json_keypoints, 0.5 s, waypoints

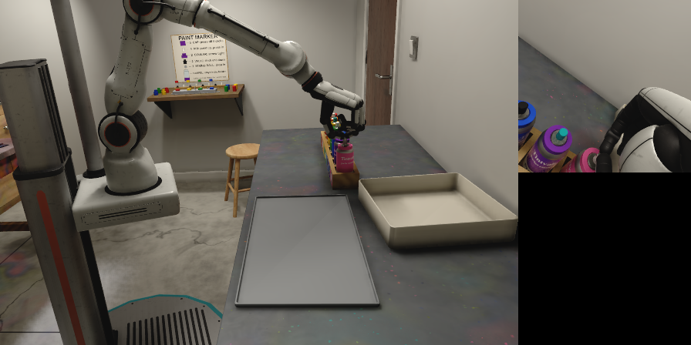R 695 -160 150, 9 -3 -100, 94 -33 9, 0, tips 24 55 155, 26 76 157, 9 61 105, -14 57 94, -30 55 85. Base. Camera 142 -1244 517, 23 90 -36, 96 -27 -6
{"arm": {"points": [684.0, -157.0, 269.3, 685.2, -157.0, 148.9, 704.0, -163.6, 150.7], "thumb": [24.4, 55.3, 155.2], "index": [26.3, 75.5, 157.3], "middle": [9.2, 61.5, 105.2], "ring": [-14.0, 57.3, 93.9], "little": [-29.9, 55.4, 84.5]}, "base": [0.0, 0.0, 0.000]}

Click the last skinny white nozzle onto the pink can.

{"arm": {"points": [683.4, -157.5, 250.6, 684.5, -157.4, 130.2, 703.2, -164.1, 132.0], "thumb": [28.4, 82.0, 138.6], "index": [31.9, 50.3, 139.5], "middle": [9.2, 61.4, 99.8], "ring": [-14.0, 57.3, 89.9], "little": [-29.0, 55.4, 80.4]}, "base": [0.0, -0.2, 0.000]}
